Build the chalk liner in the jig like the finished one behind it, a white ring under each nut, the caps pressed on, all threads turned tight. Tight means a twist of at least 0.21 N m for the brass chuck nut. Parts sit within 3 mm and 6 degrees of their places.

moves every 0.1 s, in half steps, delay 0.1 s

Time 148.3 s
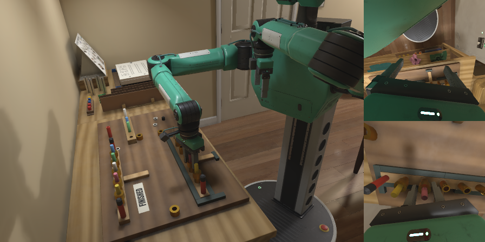C530 R498653433500600501435500576038e471585521 L567599470500600500494500400110e581543379

R503498500500380500500
R502498501500380500500
R502498501500380500500
R502500501502382501500e500496497
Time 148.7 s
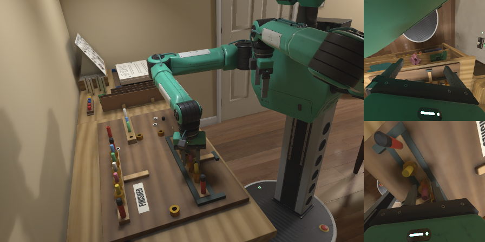C530 R498653433500600500400500496038e471584521 L567599470500600500494500400110e581543379

R503500500502382501500
R503498500500380500500
R503498500500380500500
R502498501500384500500
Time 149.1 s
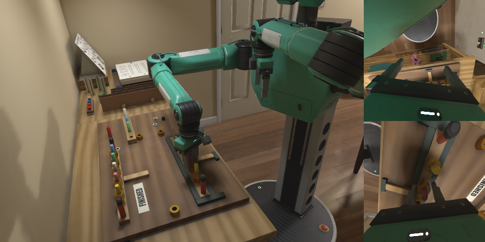C530 R498653433500600500441500420038e471584521 L567599470500600500494500400110e581543379

R502498501502408501500e502492494
R503498500502440501482
R503496500500470500500
R503498500500490500500
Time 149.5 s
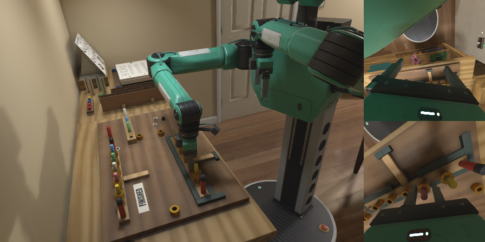C530 R498653433500600500505500400032e471583520 L567599470500600500494500400110e581543379

R503498500
R503498500498508499500
R503498500498550499500
R503498500497596500500
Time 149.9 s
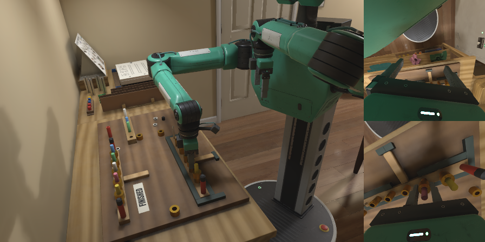C530 R498653433500600500507500400030e471583520 L567599470500600500494500400110e581543379

R503498500497616500500
R504498498497620500500
R504498498497620500500e500502497
R503498497497620500500
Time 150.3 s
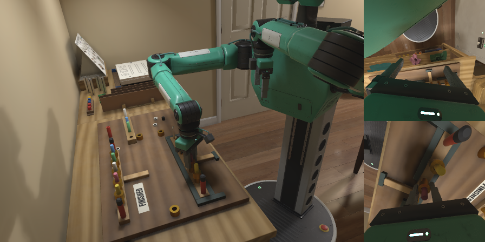C530 R498653433500600501434501425030e471584520 L567599470500600500494500400110e581543379

R503498497497620500500
R501498498497620500500
R501498498496620502500e500500500
R501498498497620503500
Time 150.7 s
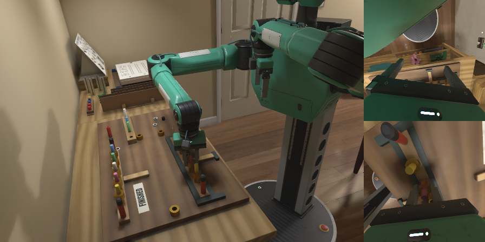C530 R498653433501600501400501505030e471585521 L567599470500600500494500400110e581543379

R501498498499620502500
R501498498499620502500
R501498498499620502500
R501498498499620502500e501500496
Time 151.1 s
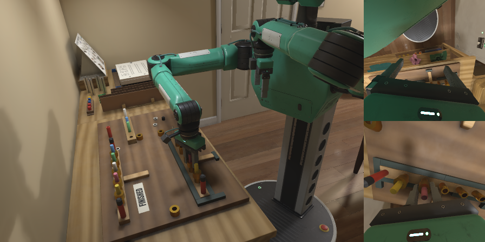C530 R498653433501600501442500581030e471585521 L567599470500600500494500400110e581543379

R501498498499620502500
R501498498499620502500
R501498498499620502500
R501498498499614502500e501500496
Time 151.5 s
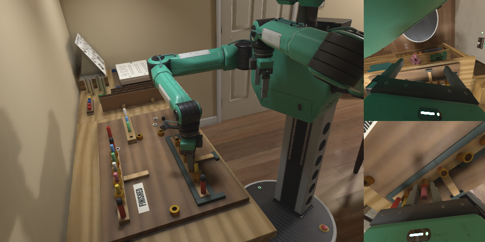C530 R498653433501600500527500596030e471586521 L567599470500600500494500400110e581543379

R501498498499590502500
R501498498499562502500
R501498498499532502500
hold
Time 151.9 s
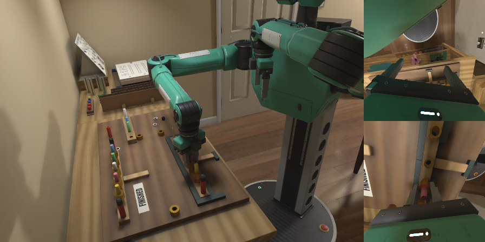C530 R498653433501600500582499558030e471586521 L567599470500600500494500400110e581543379

hold
R501498498499500502510
R501498498499500502508
hold
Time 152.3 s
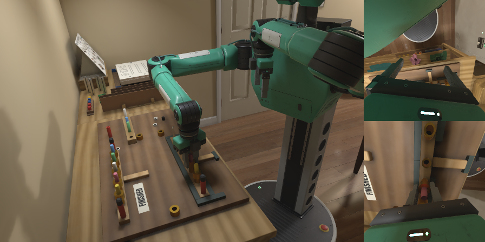C530 R498653433500600500584500554040e471586521 L567599470500600500494500400110e581543379

hold
R503498503500490500500
R503498503502450501500
R502498501502406501500
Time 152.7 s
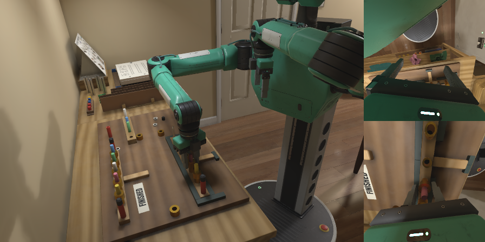C530 R498653433500600500583500556038e471586521 L567599470500600500494500400110e581543379

R503498500500384500500
R503498500500380500500e501496496
R502498501502380501500
R502498501502380501500
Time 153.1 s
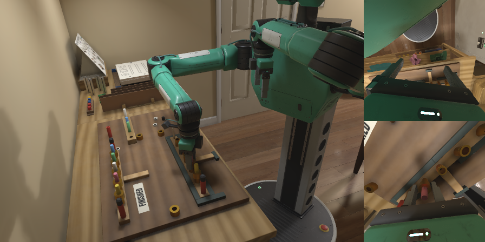C530 R498653433500600500519500598038e471586521 L567599470500600500494500400110e581543379

R503498500500380500500
R503498500500380500500e501494496
R503498500500380500500
R503498500500380500500
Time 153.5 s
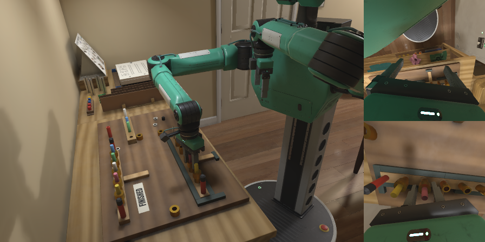C530 R498653433500600500435500576038e471585521 L567599470500600500494500400110e581543379

R502500501500382500500
R502498501500382500500
R502498501502380501500e500494497
R503498500500380503500
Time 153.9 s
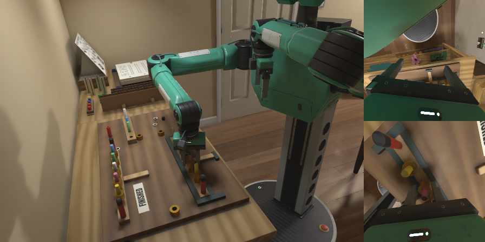C530 R498653433500600500400500497038e471585521 L567599470500600500494500400110e581543379

R503498500500380500500
R503498500500380500500
R502498501500380500500
R502498501502380501500e500496497
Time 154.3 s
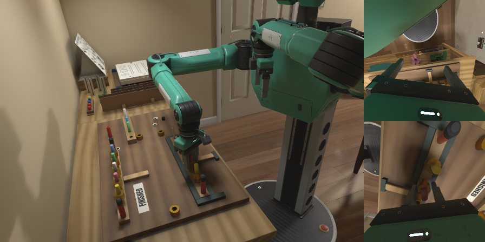C530 R498653433500600500441500420038e471584521 L567599470500600500494500400110e581543379

R502498501502380501500
R503498500502384501500
R503498500500402500500
R503498500500424500482
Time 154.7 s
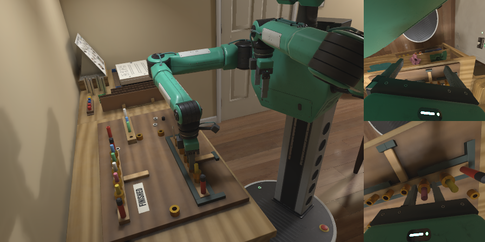C530 R498653433500600500525500403038e471583521 L567599470500600500494500400110e581543379

R503498500500458500500
R503498500500486500500
hold
R503498500500508500500e500496497
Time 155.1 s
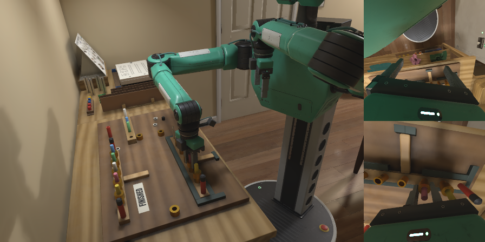C530 R498653433500600500558500418030e471584521 L567599470500600500494500400110e581543379

R503498500500550500500e502494494
R503498500500596500500
R503498500500616500500
R503498500500618500500
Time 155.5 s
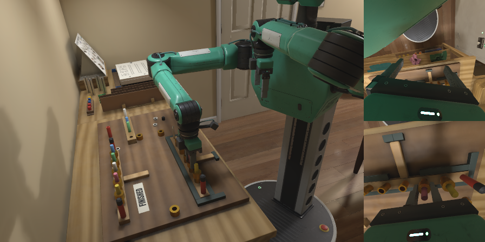C530 R498653433500600500525500403030e471583521 L567599470500600500494500400110e581543379

R503498500498620499500
R504498498498620499500e500502497
R504498498497620500500
R504498498497620500500
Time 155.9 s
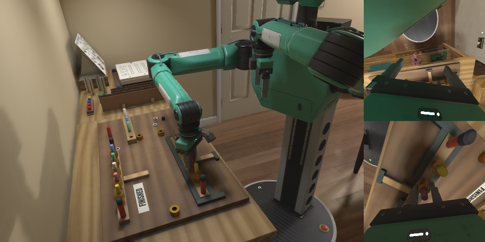C530 R498653433500600501440500420030e471584520 L567599470500600500494500400110e581543379

R503498497497620500500
R503498497497620500500e499500502
R503498497497620500500
R503498497497620500500
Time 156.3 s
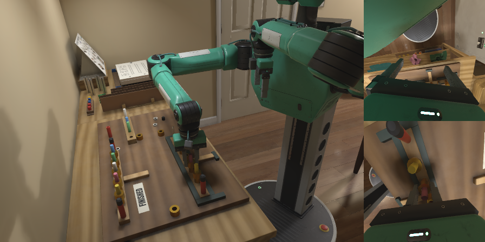C530 R498653433500600501400500498030e471584520 L567599470500600500494500400110e581543379

R501498498497620500500
R501498498497620500500
R501498498499620502500
R501498498499620502500e501500496
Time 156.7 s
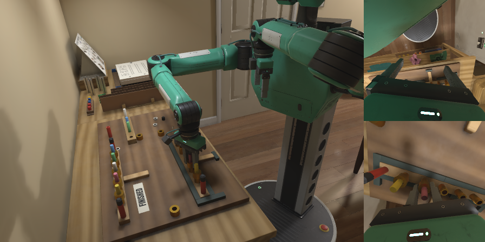C530 R498653433501600501436500577030e471585521 L567599470500600500494500400110e581543379

R501498498499620502500
R501498498499620502500
R501498498499620502500
R501498498499616502500
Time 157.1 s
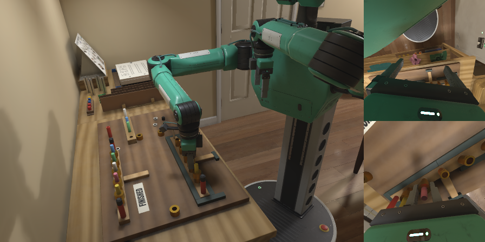C530 R498654433501600501520499598030e471586521 L567599470500600500494500400110e581543379

R501498498499600502500e500502500
R500498500499576502500
R500498500499542502500
hold
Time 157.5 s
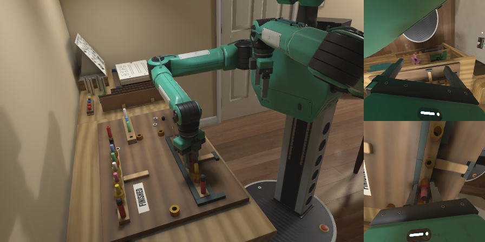C530 R498654433501600500581499559030e471587521 L567599470500600500494500400110e581543379

R500498500500502503500
hold
hold
R500498500499500502510
R500498500499500502508
